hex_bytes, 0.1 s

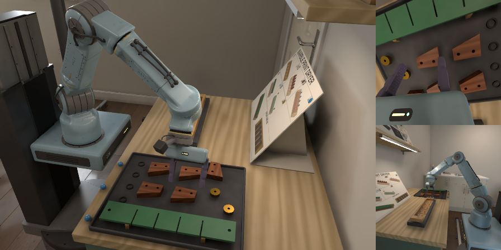R -26 510 563, -13 86 -50, -97 1 26, 69. Base. Camera 575, 1 53 85, 100 -2 0

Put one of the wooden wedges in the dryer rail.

7D280B8437F28008180AB800800800
